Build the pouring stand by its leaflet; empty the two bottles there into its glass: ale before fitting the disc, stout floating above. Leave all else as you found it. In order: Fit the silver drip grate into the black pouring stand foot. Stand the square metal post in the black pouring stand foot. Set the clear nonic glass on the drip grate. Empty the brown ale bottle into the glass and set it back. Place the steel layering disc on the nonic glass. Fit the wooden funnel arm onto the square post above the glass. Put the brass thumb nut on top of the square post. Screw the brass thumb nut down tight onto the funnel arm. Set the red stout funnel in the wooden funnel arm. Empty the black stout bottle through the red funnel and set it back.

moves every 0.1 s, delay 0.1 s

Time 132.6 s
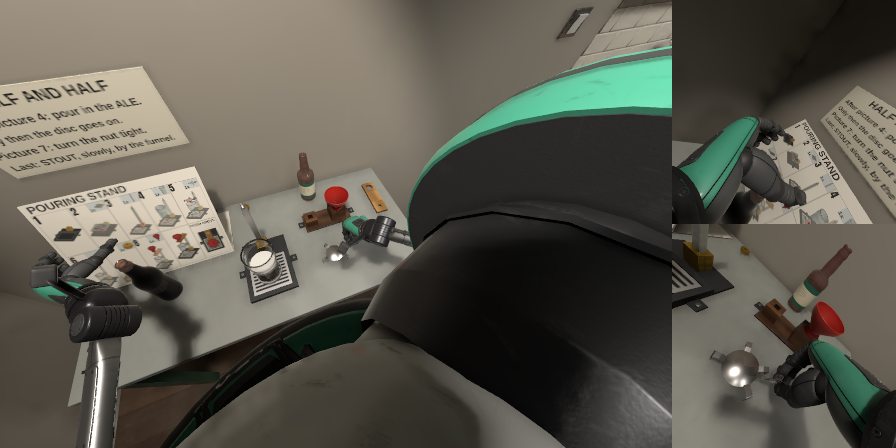C556 R513665345500600501452499588000t515540624i524552625m506552625r490540564l479539558e589583279 L368603302466527590594502535088t515505624i521402626m504402625r487402621l472403606e436600189 E459556

Rr500500497l501500498
Rr500500497l500500498
Rr500500497l500500498
hold
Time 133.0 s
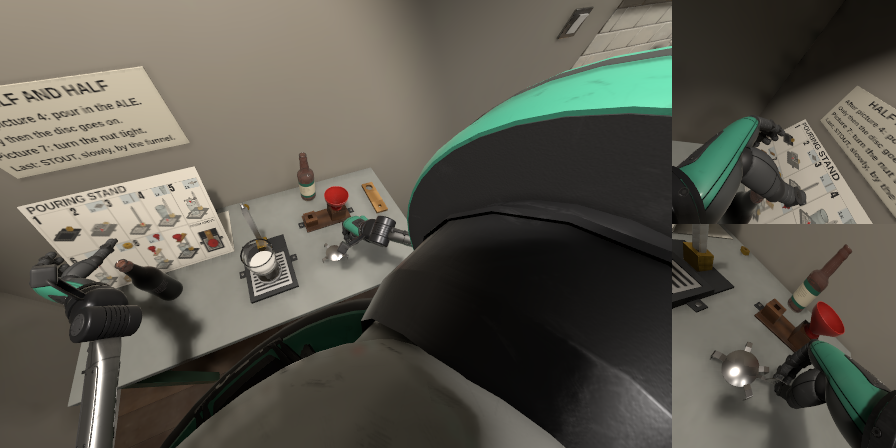C556 R513665345500600501452499588000t515540624i524552625m506552625r490540561l479540555e589583279 L368603302466527590594502535088t515505624i521402626m504402625r487402621l472403606e436600190 E459556

Rr500501497l500501498
hold
hold
Rr500501499l500501499
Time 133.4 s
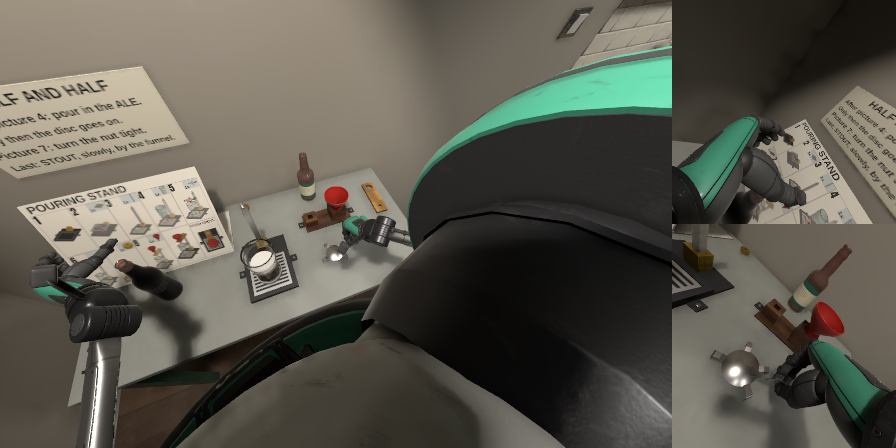C556 R513665345500600501452499588000t515540624i524552625m506552625r490541557l478541552e589583279 L368603302466527590594502535088t515505624i521402626m504402625r487402621l472403606e436600190 E459556

hold
hold
R500493500r499501499l500500499
R498485500
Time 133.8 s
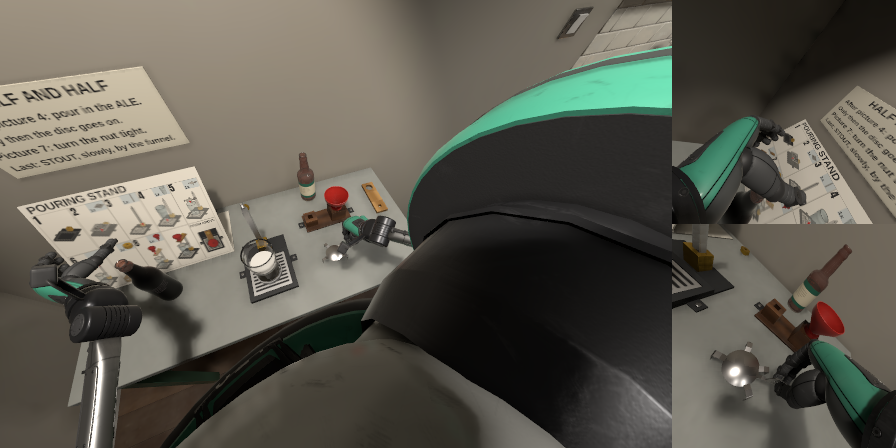C556 R513665345500600501452499588000t515540624i524552625m506552625r490542557l478542552e589583279 L368603302466527590594502535088t515505624i521402626m504402625r487402621l472403606e436600190 E459556

R491472501
R482462501
R475455501500501500500
R472453500
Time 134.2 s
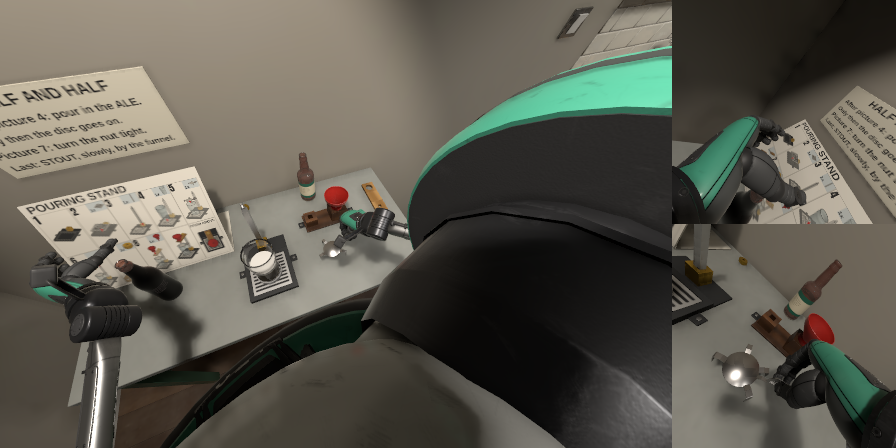C556 R510655346500600501452499588000t515540624i524552626m506552625r490543556l478542551e591581280 L368603302466527590594502535088t515505624i521402626m504402625r487402621l472403606e436600190 E459556

R470453499
R469453497e486508519
R467455494500501500500e480511520
R465457492
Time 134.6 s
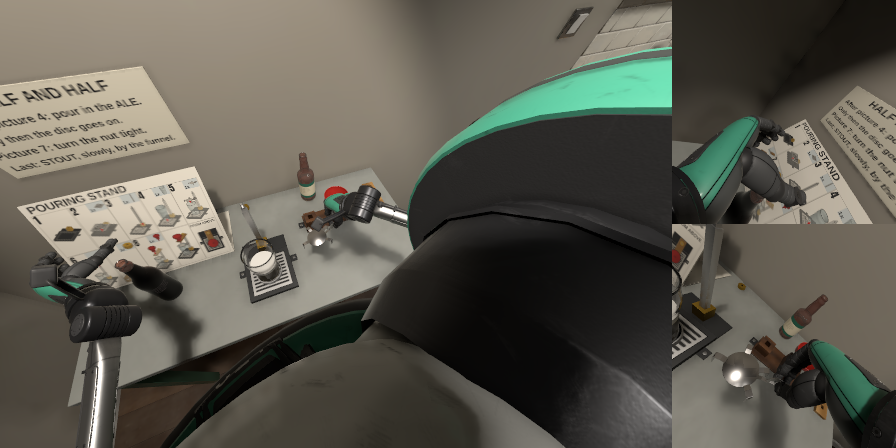C556 R498636345500600501453499588000t515540624i524552626m506552625r490543556l478542551e587583286 L368603302466527590594502535088t515505624i521402626m504402625r487402621l472403606e436600190 E459556

R462461489500501500500
R459468485499501500500
R456478479
R455487476500501500500
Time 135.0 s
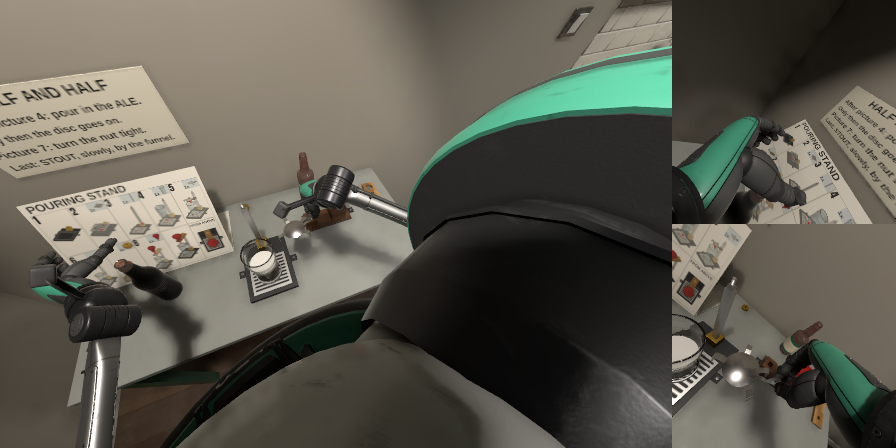C556 R483620341501600501455499589000t515540624i524552626m506552625r490543556l478542551e574590293 L368603302466527590594502535088t515505624i521402626m504402625r487402621l472403606e436600189 E459556

R457497474
R461504474500501501500
R472508480
R483507487
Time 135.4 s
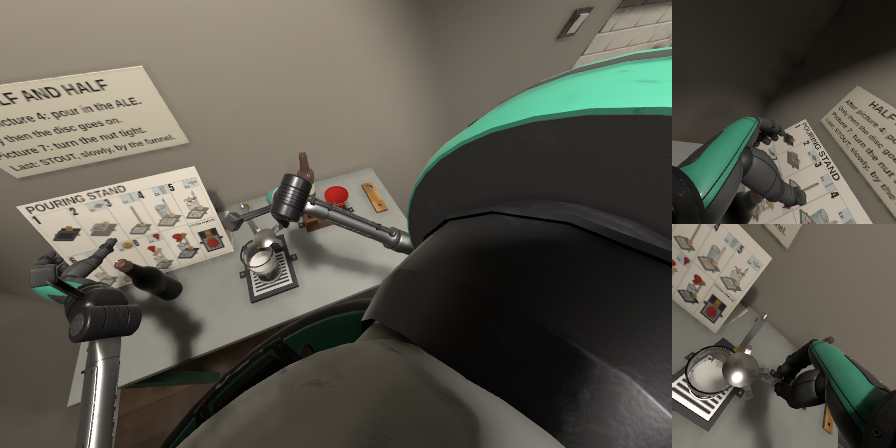C556 R465618331501600501456499590000t515540624i524552626m506552625r490543556l478542551e556597293 L368603302466527590594502535088t515505624i521402626m504402625r487402621l472403606e436600190 E459556

R493505494
R497502497
hold
hold
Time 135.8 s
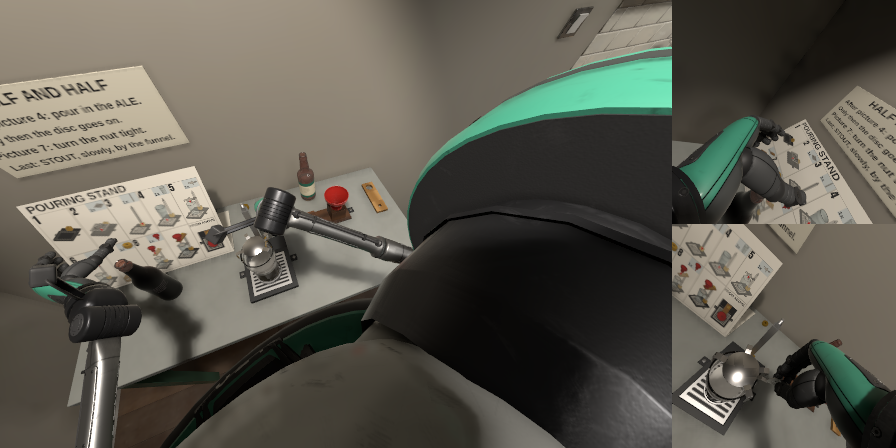C556 R460620327500600501456499590000t515540624i524552626m506552625r490543556l478542551e552598292 L368603302466527590594502535088t515505624i521402626m504402625r487402621l472403606e436600190 E459556

hold
R501502500500500501500
R501505499501500502500
R501509498502500504500
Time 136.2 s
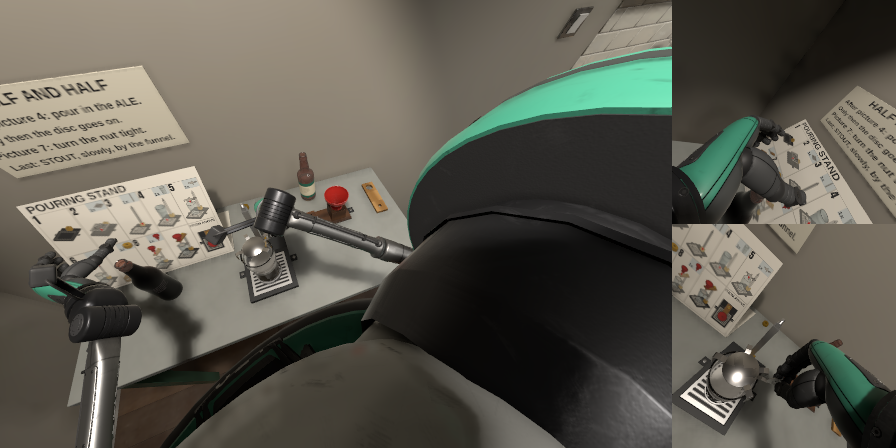C556 R460621327500600501456499590000t515540624i524552626m506552625r490543556l478542551e552598291 L368603302466527590594502535088t515505624i521402626m504402625r487402621l472403606e436600190 E459556

R501511498502500504500t501516494m500493497r500501500
R501511498502500503500
R500510499
R500509500
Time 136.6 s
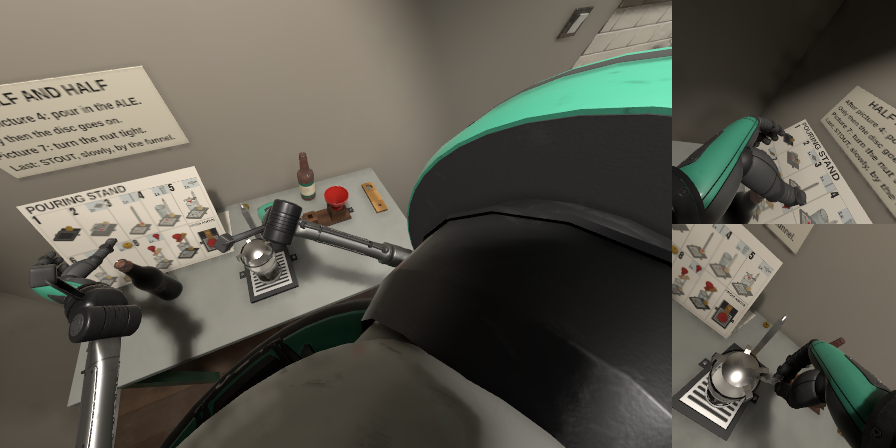C556 R461625327495600504456494590000t515540624i524552626m507552625r490543556l478542551e556598289 L368603302466527590594502535088t515505624i521402626m504402625r487402621l472403606e436600190 E459556

R500508500
R500508500
R500507500
R500505500
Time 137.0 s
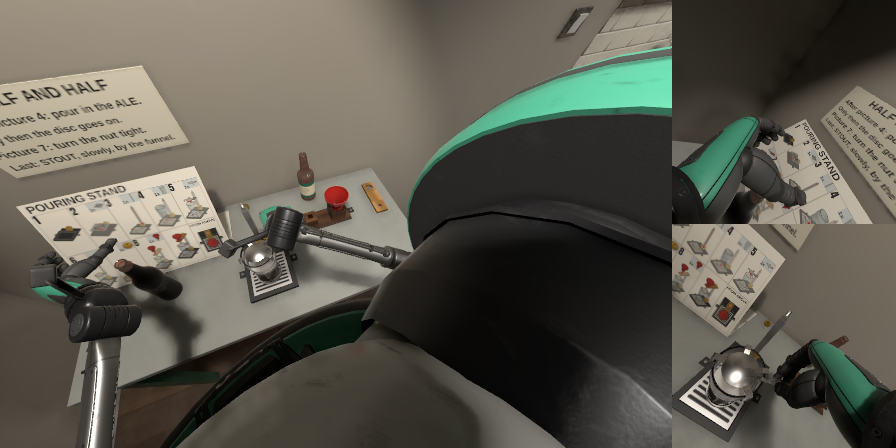C556 R461628327495600504456494590000t515540624i524552626m507552625r490543556l478542551e557598288 L368603302466527590594502535088t515505624i521402626m504402625r487402621l472403606e436600189 E459556

R500503500
hold
hold
hold
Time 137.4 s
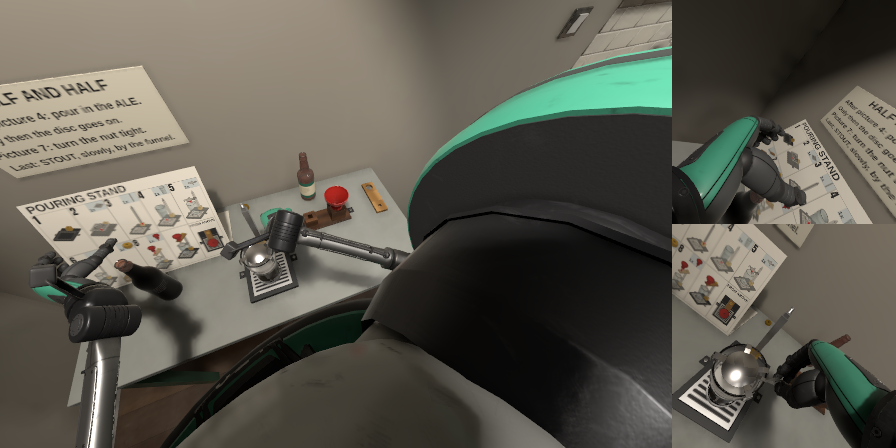C556 R461630327495600504456494590000t515540624i524552626m507552625r490543556l478542551e557598288 L368603302466527590594502535088t515505624i521402626m504402625r487402621l472403606e436600189 E459556

Rt501508497i499496498m499496498
Rt500501500i500499500m500499500
Rt500499500i500501500m500501500
Rt500499500i500502500m500502500
